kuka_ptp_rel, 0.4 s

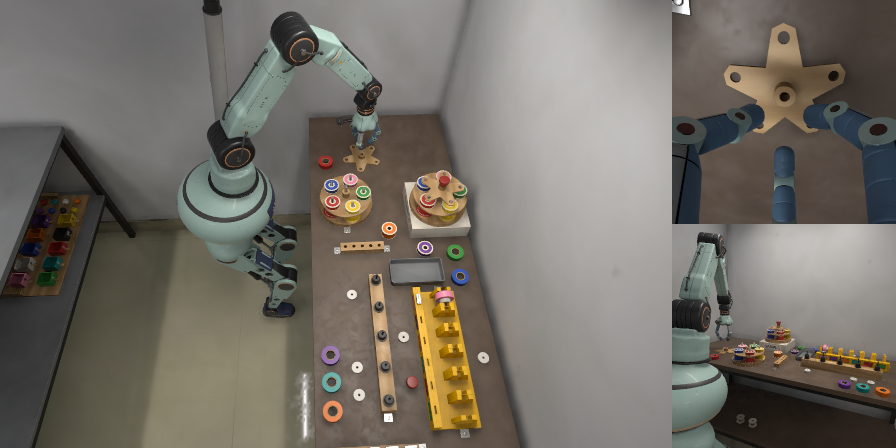R joints -24 24 111 -6 38 -41, 402 183 91, 0 -1 -100, 36 93 -1, 36, tips 0 -26 147, 22 13 146, -22 13 146. Torso joints 270. Base. Camera 242 -947 1290, 3 54 -84, 100 -5 0

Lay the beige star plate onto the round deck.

PTP_REL {A1 -0.01, A2 0.59, A3 0.11, A4 -0.10, A5 -0.69, A6 0.13}
GRIP(36.0)
